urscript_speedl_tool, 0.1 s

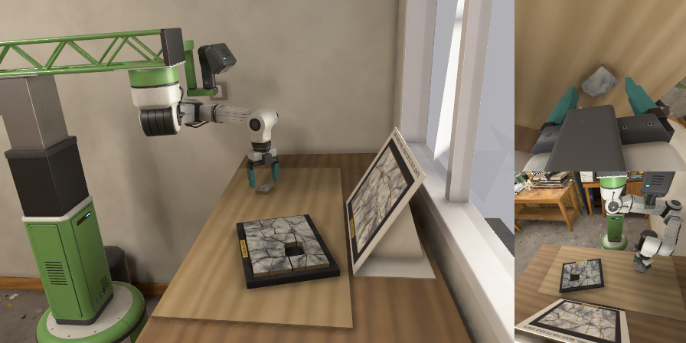R -15 555 1384, 0 100 0, -87 0 -49, 89. Base. Camera 605, -3 35 94, 100 7 0

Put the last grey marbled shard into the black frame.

speedl(in_tool([0.004, 0.001, 0.044, 0.00, 0.00, 0.00]), a=5)
rq_move(14)
set_base([0.000, 0.000, 0.00])
